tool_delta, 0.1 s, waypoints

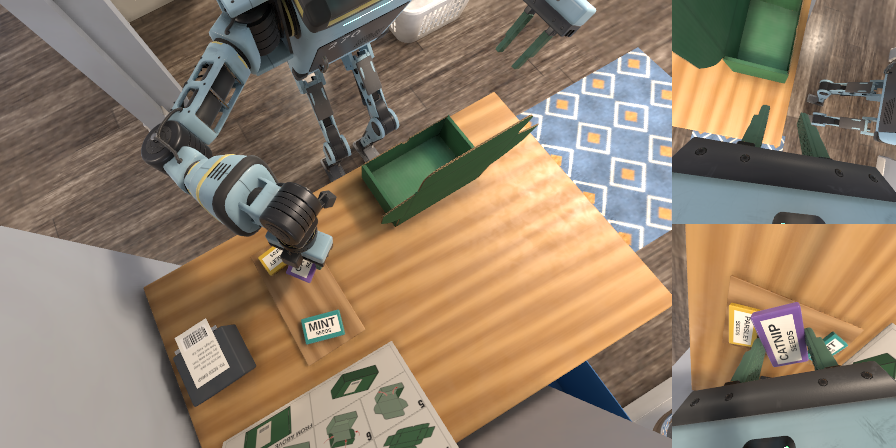R -114 629 96, -6 98 -17, 92 -1 -39, 55. L 314 531 491, -44 87 -25, -51 -1 86, 40. Base. Camera 1581, -8 96 26, 100 8 0

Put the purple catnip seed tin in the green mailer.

R625524458491501448489 L500500501500499501500 B500500500
